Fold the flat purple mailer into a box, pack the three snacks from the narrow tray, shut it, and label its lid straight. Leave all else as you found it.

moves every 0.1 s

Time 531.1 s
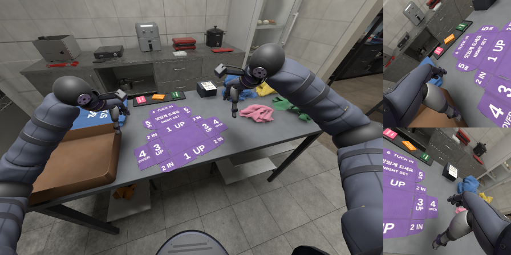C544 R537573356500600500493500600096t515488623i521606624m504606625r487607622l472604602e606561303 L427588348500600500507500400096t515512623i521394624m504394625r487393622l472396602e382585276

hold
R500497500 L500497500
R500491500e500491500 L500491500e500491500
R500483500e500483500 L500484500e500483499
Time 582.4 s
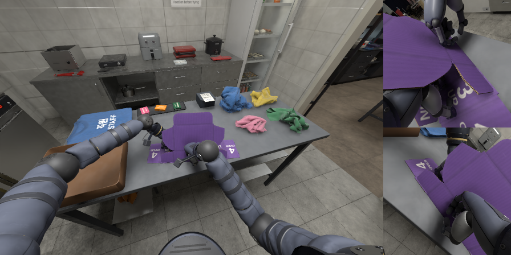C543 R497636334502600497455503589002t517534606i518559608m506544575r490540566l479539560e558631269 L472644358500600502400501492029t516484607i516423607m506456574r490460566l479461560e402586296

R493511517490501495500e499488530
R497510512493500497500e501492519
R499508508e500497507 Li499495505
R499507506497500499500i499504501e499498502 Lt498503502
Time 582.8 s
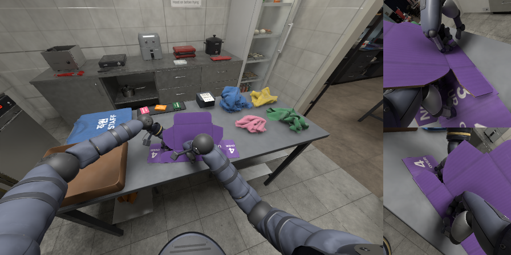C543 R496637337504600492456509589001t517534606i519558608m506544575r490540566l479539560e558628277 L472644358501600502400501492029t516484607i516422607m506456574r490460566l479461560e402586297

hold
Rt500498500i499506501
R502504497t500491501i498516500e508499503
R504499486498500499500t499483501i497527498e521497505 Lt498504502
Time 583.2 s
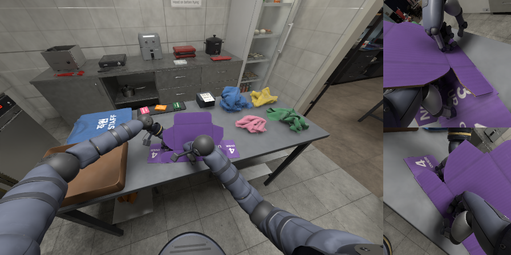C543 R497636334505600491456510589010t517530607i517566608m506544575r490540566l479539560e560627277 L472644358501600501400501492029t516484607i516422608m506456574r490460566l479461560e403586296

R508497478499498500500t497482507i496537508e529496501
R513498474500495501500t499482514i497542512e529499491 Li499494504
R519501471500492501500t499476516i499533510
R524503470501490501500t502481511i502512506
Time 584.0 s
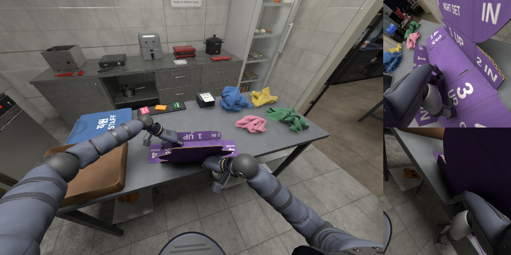C543 R522635314503600498431504572061t515496624i515600626m506544575r490540566l479539560e596622262 L472644358500600502400500492029t516484607i516423607m506456574r490460566l479461560e402586296

R547503502499484501500 L496523499
R545501505500483502500 L497513500t498504501
R541499508500483502500 L500503500
R537497508501483503500 L504493501
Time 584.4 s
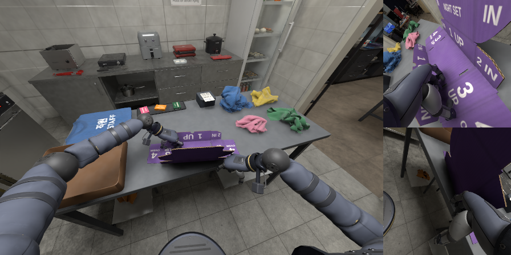C544 R542634313501600499415501552061t515495624i515598625m506544575r490540566l479539560e618605252 L472643356499600500400499493034t514487608i516420610m506456574r490460566l479461560e402585294

R535496507501483504500e524469489 L516486502t500501500
R534496506501484504500 L531483502t501497499i500500499e515490513
R531497508502484504500 L542489501t502497499i501505497
R527498512502484504500 L547499501t501497499i501506497
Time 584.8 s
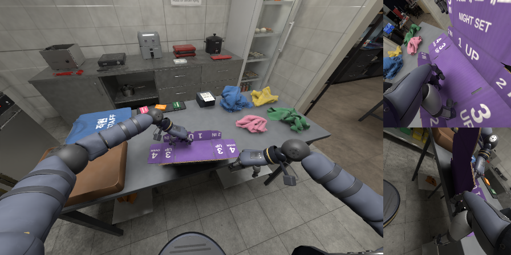C544 R556632317495600502405494529061t515495624i515599625m506544575r490540566l479539560e627593248 L487638357499600499400499493032t516485607i516419609m506456574r490460566l479461560e409582300

R515502519501485505500 L535511501
R502506525501487506500 L517521501i500502499
R495506518501491504500 L504529501
L497532500
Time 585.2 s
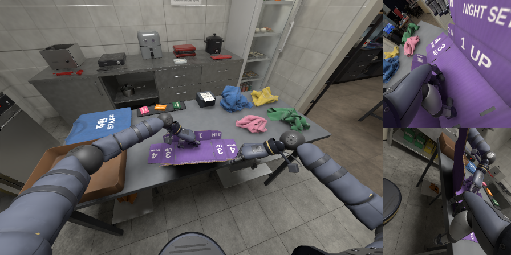C544 R557633325487599502402487513061t515495624i515599625m506544575r490540566l479539560e623598255 L495644358500600500400500493029t516483606i516423607m506456574r490460566l479461560e418586302

L495529498
L496529498t500502501
R501504506
R500503506 Li500501502
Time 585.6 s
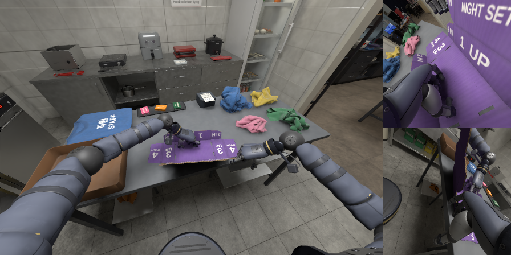C544 R557633326488599502402487513061t515495624i515599625m506544575r490540566l479539560e623598257 L495644359499600502400500492028t516482606i516422606m506456574r490460566l479461560e418587303

R500502505 Lt501504502i500501503
R498506514499499500500
R496510526499498500500
R496509531 Lt501504502i500500504
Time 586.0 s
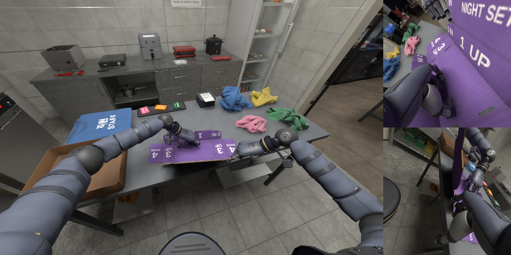C543 R556635332488599502401487512061t515495624i515598625m506544575r490540566l479539560e620600262 L495644359499600502400499492028t516483606i516423606m506456574r490460566l479461560e418587303

R497504531
R495502530500499500500
R492501529i499500500 Lt500504502i499499504
R487500527500498500500
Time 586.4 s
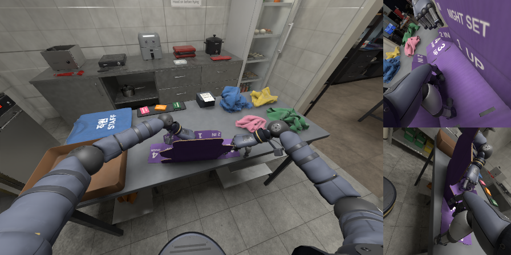C543 R553635343487599502401487510060t515495624i516598625m506544575r490540566l479539560e613603272 L495644359499600502400500492029t516484607i516424607m506456574r490460566l479461560e418587303

R483500525500496500500 Li499498504
R480498519500494500500i499501500 Lt501504501
R477496511499493500500i499502500 Li499497503
R475498504499493500500
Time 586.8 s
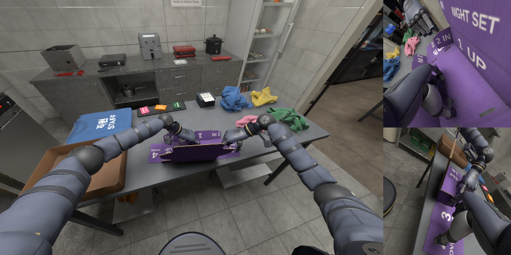C543 R544633348487599500401487500060t515495624i515597626m506544575r490540566l479539560e606604282 L495644359500600502400500492029t516484607i516424607m506456574r490460566l479461560e418587303

R475500499500493500500 Li499496504
R477504494500495500500 Li499495504
R480507490i500503499
R484510488
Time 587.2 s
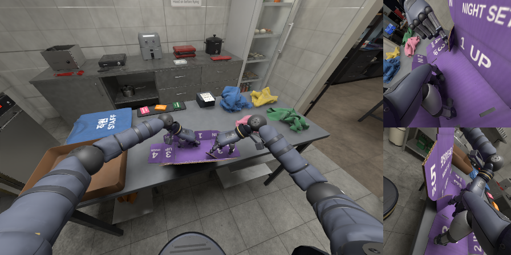C543 R534634343487599500401487494061t515495624i514598626m506544575r490540566l479539560e602606283 L495644359500600502400500492029t516484607i516424607m506456574r490460566l479461560e418587303

R490509490499500500500 Li499494504
R499500500
R508487513 Lt501503502i498493504
R512477517i501500499
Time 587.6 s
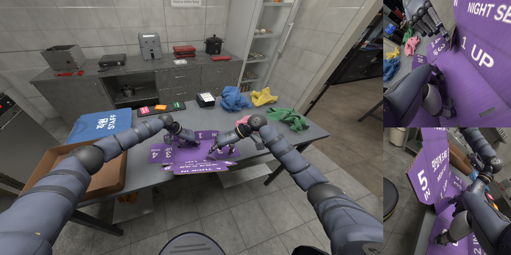C543 R535630343487599500401487494061t515495624i514600625m506544575r490540566l479539560e602606283 L495644359500600502400500492029t516484607i516424607m506456574r490460566l479461560e418587303

R513472515i501499500
R512473516499503500500 Li498492504
R512478521499508499500
R513490528499513499500
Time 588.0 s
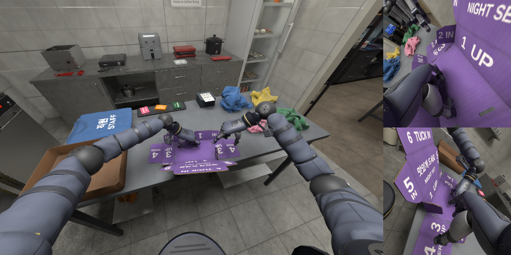C543 R540618349488599500401488503061t515495624i515599625m506544575r490540566l479539560e604601288 L495644359500600502400500492029t516483607i516423607m506456574r490460566l479461560e418587303

R513503535499516498500i500499500
R512509539499518498500 Lt501504502
R512510539499518498500 Li498492505
R512510539499518498500
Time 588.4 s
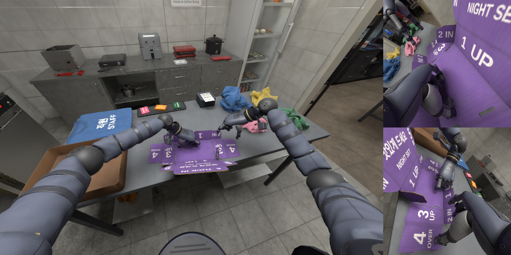C543 R546621364491600502405491529061t515495624i515598625m506544575r490540566l479539560e602599291 L495644359500600502400500492029t516483607i516423607m506456574r490460566l479461560e418587303

R511512539500518498500 Lt501505502i498491505
R509521533500515498500
R506532525500510499500 Lt502505502
R504534513500505499500
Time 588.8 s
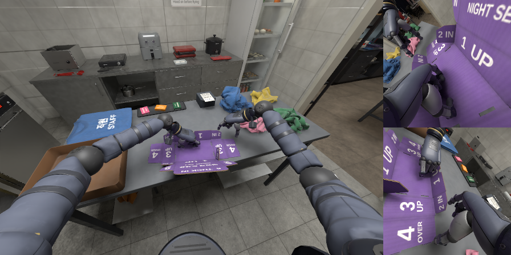C543 R549630375494600503412493547061t515495624i515598625m506544575r490540566l479539560e599600293 L495644359500600502400500492029t516483607i516423607m506456574r490460566l479461560e418587303

R503530501 Li498490505
R503519490
R503507482
R501501479 Lt502506502i498489505
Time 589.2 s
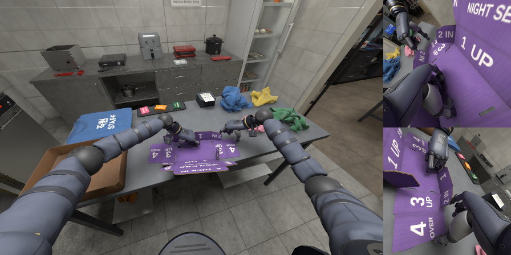C543 R551635368494600504412493548061t515495624i515599625m506544575r490540566l479539560e602603287 L495644359500600502400500493029t516483607i516423607m506456574r490460566l479461560e418587303

R497501478i500499501
R491501480499500500500
R486501483
R481500490 Lt502506501i498488504l500500499
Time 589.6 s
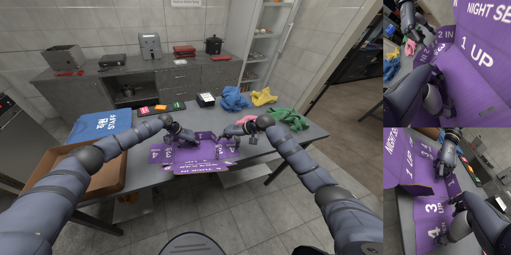C543 R546634358494600504413493548060t515495624i514598626m506544575r490540566l479539560e606605281 L495644359500600502400500493029t516483607i516423607m506456574r490460566l479461560e418587303

R478499496i501500500
R475499502
R474501507
R475504512 L495530498498500501500i498487505
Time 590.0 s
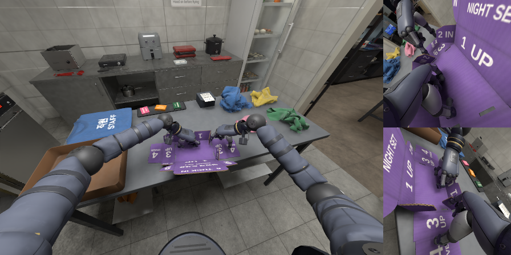C543 R535632358494600504412493548060t515495624i515597626m506544575r490540566l479539560e602606283 L495644359500600502400500493029t516483607i516423607m506456574r490460566l479461559e418587303

R478508515
R483509517i501502499 Lt503507502
R487509516
R498501509i500503499
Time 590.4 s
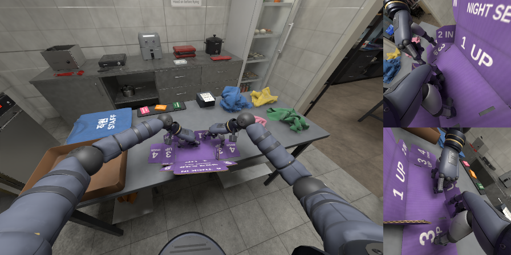C543 R528635363494600503412493548060t515495624i516597625m506544575r490540566l479539560e595608289 L495644359500600502400500493028t516483607i516423607m506456574r490460566l479461559e418587303

R508491499
R510491497 Lt502508501
R505498501 Li498487504
Ri500501500
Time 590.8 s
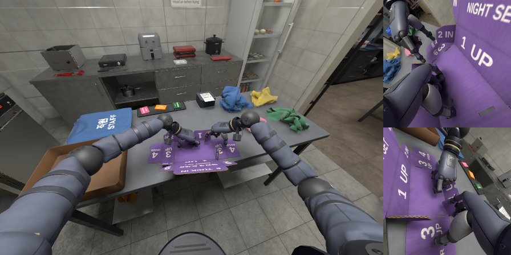C543 R531631361494600504412493548061t515495624i515599625m506544575r490540566l479539560e597606288 L495644359500600502400500493028t516483607i516423607m506456574r490460566l479461559e418587303

Lt502509501i498486504
hold
hold
R500504505
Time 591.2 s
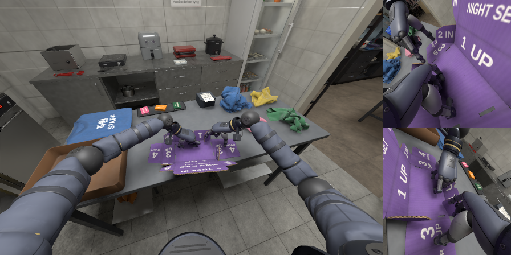C543 R531631361494600504412493548061t515495624i515599625m506544575r490540566l479539560e597606288 L495644359500600502400500493030t516483607i516421607m506456574r490460566l479461559e418587303

R500505505i499500500
R500505505
hold
Lt503509501
Ri500499500 Li498488505
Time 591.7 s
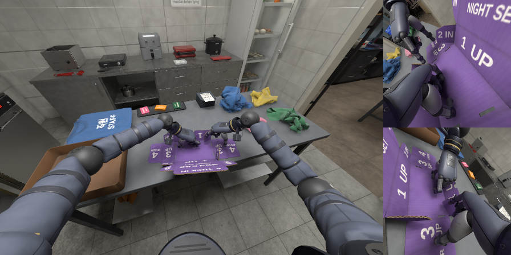C543 R531631361494600504412493548061t515495624i515599625m506544575r490540566l479539560e597606288 L495644359500600502400500493030t516483607i516421607m506456574r490460566l479461559e418587303

R502499503t500508500i500493500
R507489500t500511497i500488495
R510478499t500513491i500489492 Lt503509501
R510472501t501513484i501488484 Li498488504
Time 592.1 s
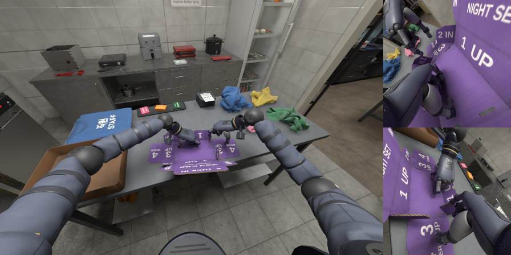C543 R534625359494600504412493548044t515506621i515586621m506544575r490540566l479539560e600604287 L495644359500600502400500493030t516484607i516422608m506456574r490460566l479461559e418587303

R510476505499498500500t501510487i501492489
R512492508499492500500t500507500i501491497m500500498r500500499l500500499 Lt503509500
R514505509499487500500t500501497i501498496m500500499r499500500l501500500 Li498489504
R516510510499485500500t498500496i500500496m499500500r499500500
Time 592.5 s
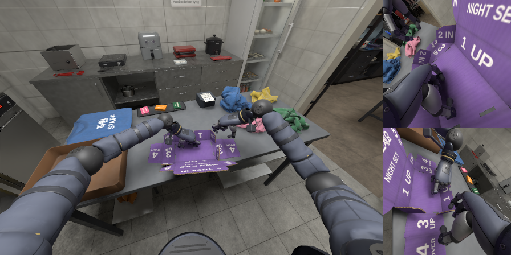C543 R539619360494600503408493538028t516517613i516576612m506544573r490540566l479539559e602600290 L495644359500600502400500493030t516484607i516422608m506456574r490460566l479461559e418587303

R516510510499485500500t500499495m500500501r500500501
R516511510499485500500t500500497
R518515510500486500500 Lt503509500
R523523510500488500500
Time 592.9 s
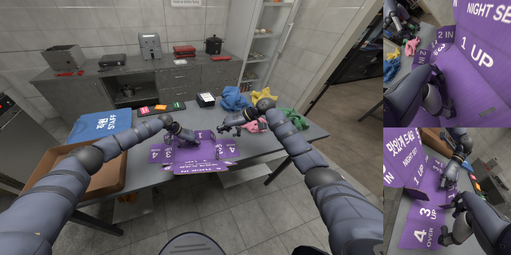C543 R546623362493600502402493516030t516516607i516578607m506544574r490540566l479539560e601598292 L495644359500600502400500493030t516484607i516422608m506456574r490460566l479461559e418587303

R526530509499491500500
R524534508
R517534506
R508530505
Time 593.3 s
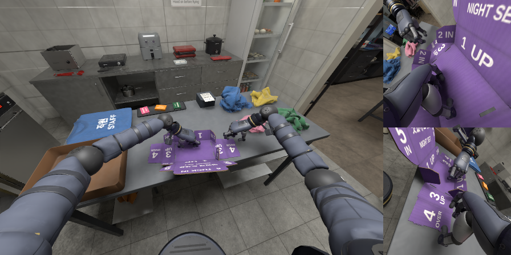C543 R556635364493600501401493508030t516516607i516578607m506544574r490540566l479539560e601599291 L495644359500600502400500493030t516484607i516422608m506456574r490460566l479461559e418587303

R502523505
R500514504
hold
Li498489504
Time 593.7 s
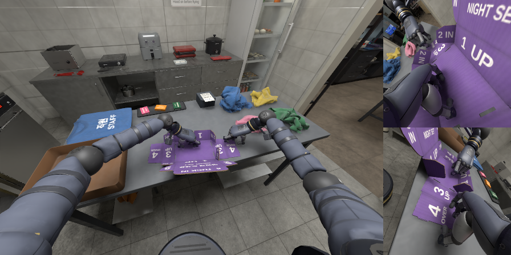C543 R557641364493600501401493508030t516516607i516578607m506544574r490540566l479539560e601601290 L495644359500600502400500493030t516484607i516422608m506456574r490460566l479461559e418587303

Lt503509499
R500505505
R499512505
R497516504
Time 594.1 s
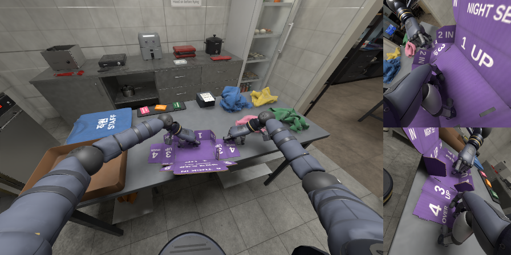C543 R557643364493600501401493508030t516516607i516578607m506544574r490540566l479539560e600601290 L495644359500600502400500493030t516484607i516422608m506456574r490460566l479461559e418587303

R495511503
R493505504
R491503503
R491503503
